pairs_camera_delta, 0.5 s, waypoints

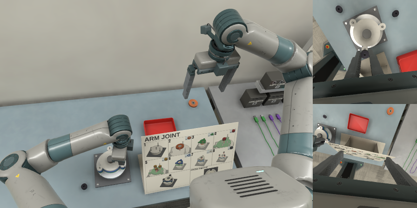R 165 -46 809, -9 59 80, 95 -18 24, 128. L -142 228 968, -9 58 81, 6 -80 59, 23. Base. Camera 1079, 9 -59 -80

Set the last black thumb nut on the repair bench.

R: position x=+0 y=+0 z=+0 | L: position x=-60 y=-35 z=+19 rotation rx=-0.3 ry=+0.5 rz=+0.2 grip=-23 | base forward=+0 left=-1 turn_left=+0.0
